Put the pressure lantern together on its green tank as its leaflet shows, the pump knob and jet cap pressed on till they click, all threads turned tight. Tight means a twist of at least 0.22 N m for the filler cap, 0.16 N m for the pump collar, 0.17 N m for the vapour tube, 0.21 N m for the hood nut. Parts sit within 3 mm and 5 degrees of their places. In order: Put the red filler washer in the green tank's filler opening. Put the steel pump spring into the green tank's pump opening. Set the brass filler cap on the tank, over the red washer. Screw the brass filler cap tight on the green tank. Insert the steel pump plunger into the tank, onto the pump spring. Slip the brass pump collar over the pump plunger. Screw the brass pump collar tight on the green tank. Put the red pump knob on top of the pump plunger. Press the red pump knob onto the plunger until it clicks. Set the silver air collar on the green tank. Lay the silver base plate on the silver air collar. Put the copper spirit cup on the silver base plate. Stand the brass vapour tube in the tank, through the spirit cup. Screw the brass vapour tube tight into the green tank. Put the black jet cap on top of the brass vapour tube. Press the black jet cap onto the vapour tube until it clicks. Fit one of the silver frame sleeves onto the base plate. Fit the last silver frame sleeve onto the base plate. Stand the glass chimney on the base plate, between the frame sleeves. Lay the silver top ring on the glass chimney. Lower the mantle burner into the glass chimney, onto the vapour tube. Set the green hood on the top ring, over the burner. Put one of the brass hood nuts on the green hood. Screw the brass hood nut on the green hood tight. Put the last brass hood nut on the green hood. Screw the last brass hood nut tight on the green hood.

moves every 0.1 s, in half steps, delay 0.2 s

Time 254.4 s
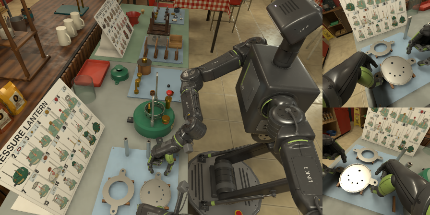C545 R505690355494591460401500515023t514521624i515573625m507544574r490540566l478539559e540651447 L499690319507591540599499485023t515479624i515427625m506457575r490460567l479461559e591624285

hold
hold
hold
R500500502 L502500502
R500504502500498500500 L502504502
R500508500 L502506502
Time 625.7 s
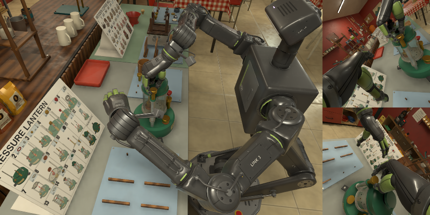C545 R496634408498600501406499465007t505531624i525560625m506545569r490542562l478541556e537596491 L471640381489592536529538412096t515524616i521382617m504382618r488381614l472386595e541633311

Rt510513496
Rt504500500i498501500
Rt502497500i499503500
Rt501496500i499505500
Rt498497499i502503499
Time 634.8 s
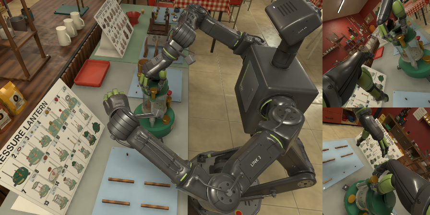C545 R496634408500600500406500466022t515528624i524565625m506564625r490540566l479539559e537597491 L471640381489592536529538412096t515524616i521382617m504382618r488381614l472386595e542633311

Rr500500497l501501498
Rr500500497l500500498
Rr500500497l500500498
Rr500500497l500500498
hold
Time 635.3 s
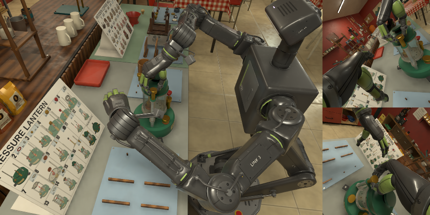C545 R496634408500600500406500466019t516529624i524564625m506563625r490540561l479540555e537597491 L471640381489592536529538412096t515524616i521382617m504382618r488381614l472386595e541633311

Rr500501498l500501498
hold
R502496502500508500500
R502496502500516500500r499501499l500501499
R502496502500518500500
R502496502500520500500
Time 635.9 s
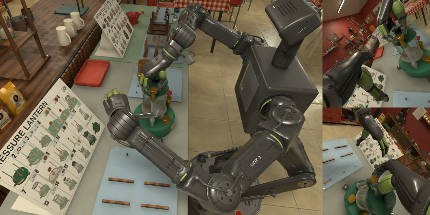C545 R496634408500600500405500468019t515529624i524564625m506563625r490541557l478541552e537596491 L471640381489592536529538412096t515524616i521382617m504382618r488381614l472386595e542633311

R502498502500520500500t504527490i498486495m499487494r500502499e503484484
R502498502500520500500t506530488i497484495m499485493
R502496504500520500500t508534486i497483494m499483492
R502496504500518500500t509533486i497484494
R502498504500518500500t509532486m499484492
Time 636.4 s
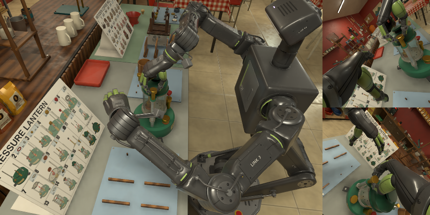C545 R496634408500600500401500486019t512529624i524562625m506563625r490543556l478541551e538593487 L471639381489592536529538412096t515524616i521382617m504382618r488381614l472386595e542633311

R502498502500520500500t509530488i496486495m498485493
R502496502500516500500t509529488i496487495
R502498504500510500500t510528489i497487495m499486493
R502498504500508500500t510527490m500487494
R502496504502506500500
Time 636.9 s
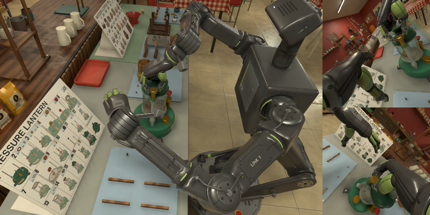C545 R496634408500600500400500502019t512529624i524562625m505563625r490543556l478541551e538592483 L471640381489592536529538412096t515524616i521382617m504382618r488381614l472386595e542633311

R502496502500506500500
R502498502500508500500
R502498502500508500500
R502496502500508500500t511527489
R502496502500508500500
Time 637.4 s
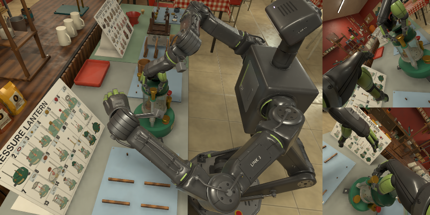C545 R496634408500600500400500507019t512529624i525562625m506563625r490543556l478541551e538591481 L471640381489592536529538412096t515524616i521382617m504382618r488381614l472386595e541633311

R502498502500508500500
R502498502500508500500
R502496502500508500500t512529489i497486495m500486494
R500496502500512500500
R500498502500516500500
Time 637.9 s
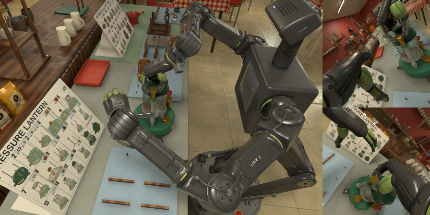C545 R496634408500600500401500514019t512529624i525562625m506563625r490543556l478541551e538591480 L471640381489592536529538412096t515524616i521382617m504382618r488381614l472386595e541633311

R502498502500514502500
R502498502500512502500
R500498502500508500500t513528489
R500496502500508500500
R500498502500508500500
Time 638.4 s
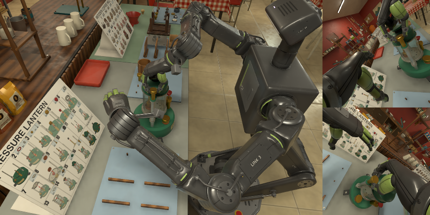C545 R496634408500600501403500524019t512529624i525562625m506563625r490543556l478541551e538590477 L471640381489592536529538412096t515524616i521382617m504382618r488381614l472386595e541633311

R500498502500508500500
R500498502500508500500
R500498502500508500500t514528489i496486495m499487494
R500496502500508500500
R500496502500508500500
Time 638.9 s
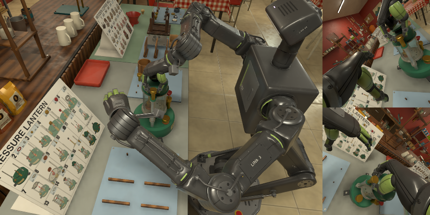C545 R496634408500600501405500530019t513529624i525562625m506563625r490543556l478541551e538590475 L471640381489592536529538412096t515524616i521382617m504382618r488381614l472386595e541633311

R502498502498510500500
R502498502498510500500t514529488
R502498502500500500500
hold
hold
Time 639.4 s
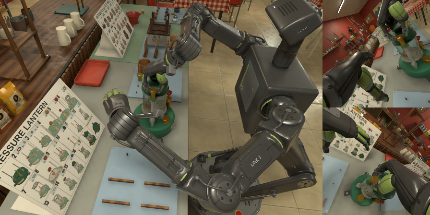C545 R496634408501600500407501536019t514529624i524562625m506563625r490543556l478541551e538590474 L471640381489592536529538412096t515524616i521382617m504382618r488381614l472386595e541633311

hold
hold
Rt503527489i497485494m500485493
R506496506500506500500t489518492i499488495m500487494
R512494503500510500500t489506499i499488496m500487495
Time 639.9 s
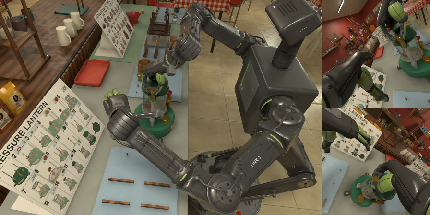C545 R496634407500600500406500535006t530540620i523560625m506562624r490543556l478541551e538590474 L470640381489592536529538412096t515524616i521382617m504382618r488381614l472386595e541633311

R514496501500510500500t489503500i499489496m499489496
R514496501500510500500t489502501i499489497
R514496501500510500500t488498502i500492498m499491497
R514496501500510498500t488493504i500494499m500494498
R514498501500512498500t487490505i500496499m500495499
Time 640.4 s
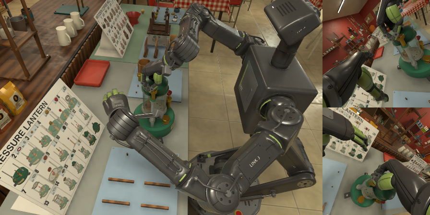C545 R495634408499600500409500542000t529552616i522557624m506558624r490543556l478541551e538590472 L470640381489592536529538412096t515524616i521382617m504382618r488381614l472386595e542633311

R514498501502510500500t487488505i500497499m500496498
Rt487486506i500498500m500497499
Rt487485506i500499500m500497499r500499502l501500501
R514500503500500498500t487484506m500497499r500499503l501499502
Ri500499499m500498499r500499504l501499503
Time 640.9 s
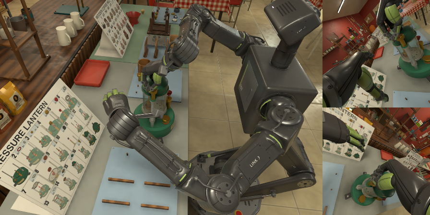C545 R495633408499600500414499551000t529551617i523558625m506560626r490543556l478541551e538589469 L470640381489592536529538412096t515524616i521382617m504382618r488381614l472386595e542633311

R504498504500500500500t486483506i500500499r500499503l500499503
Rr500499503l500499503
Rt487486505i500499500m500497499
R510500503t488487505r500500502
Rt491487505r500500501
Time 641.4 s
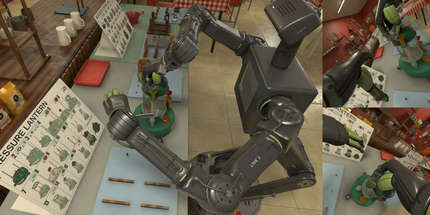C545 R494633408498600499414499551000t527547619i523558625m507559625r490541561l478540555e538590469 L471640381489592536529538412096t515524616i521382617m504382618r488381614l472386595e542633311

Rt491485505i500501500m500502500r500500501l500500501
Rt490479505i500509500m500509500r500500502l500500502
Rt489474505i501513500m500514500
Rt489473505i500513500m500512500r500500502l500500502
Rt487474504
Rt486480501r500499501
